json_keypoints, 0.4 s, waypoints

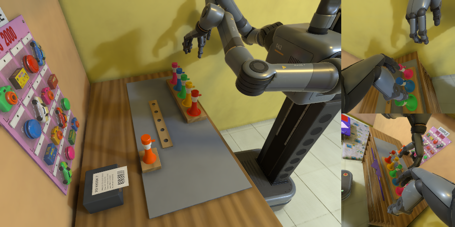R 337 -420 261, 1 0 -100, 64 77 1, 70, tips 17 4 123, 28 90 125, 6 90 125, -13 40 67. L 449 -264 256, 1 0 -100, -50 87 0, 67, tips 17 -5 124, 27 -89 125, 6 -89 125, -13 -40 67. Base. Camera 702 615 626, -10 -75 -65, -99 16 -3
{"right": {"points": [335.7, -419.8, 380.8, 307.7, -454.2, 260.5, 365.4, -385.3, 261.0], "thumb": [17.0, 3.6, 123.3], "index": [27.5, 89.9, 124.7], "middle": [5.6, 90.0, 124.5], "ring": [-13.1, 40.2, 66.8]}, "left": {"points": [447.5, -263.8, 376.0, 427.1, -226.0, 255.8, 470.6, -301.5, 256.2], "thumb": [16.8, -5.2, 123.8], "index": [27.4, -89.0, 124.8], "middle": [5.6, -88.7, 124.9], "ring": [-13.1, -40.1, 66.8]}, "base": [0.0, 0.0, 0.000]}

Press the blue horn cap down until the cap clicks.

{"right": {"points": [336.5, -420.1, 380.3, 308.3, -454.5, 260.0, 366.2, -385.4, 260.5], "thumb": [17.1, 3.5, 123.3], "index": [27.4, 90.2, 124.7], "middle": [5.6, 90.3, 124.5], "ring": [-13.3, 40.4, 66.3]}, "left": {"points": [441.6, -263.8, 378.9, 420.1, -224.9, 258.8, 464.8, -302.7, 259.1], "thumb": [16.8, -3.7, 123.7], "index": [27.2, -90.2, 124.7], "middle": [5.6, -89.8, 124.8], "ring": [-13.3, -40.0, 66.3]}}
